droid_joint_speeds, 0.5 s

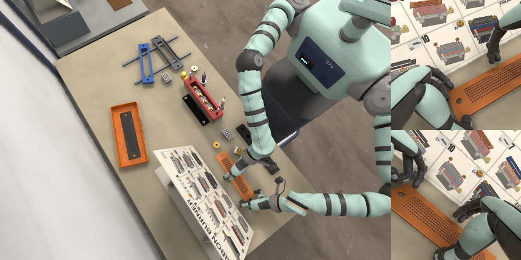R joints 106 4 -105 63 -136 67 -92, 561 152 14, 6 12 -99, 100 -7 5, 60, tips 13 3 105, 18 76 106, 3 76 105. L joints 59 71 -66 95 86 -34 53, 568 248 1, -4 -44 -90, -100 7 1, 35, tips 13 -7 93, 13 -71 93, 5 -37 62. Torso joints 223. Base. Camera 778 138 940, -20 -25 -95, -82 57 2

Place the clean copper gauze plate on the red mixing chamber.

[0.00, 0.00, 0.00, 0.00, 0.00, 0.00, 0.00, 0.26, 0.000, 0.000, 0.000, 0.000, 0.000, 0.000, 0.000, 0.000, 0.000, 0.00, 0.00, 0.00, 0.00, 0.00, 0.00, 0.00, 0.81, -0.001, -0.011, -0.003, -0.001, 0.013, -0.007, 0.000, 0.000, -0.005, 0.000, 0.000, 0.000, 0.000]
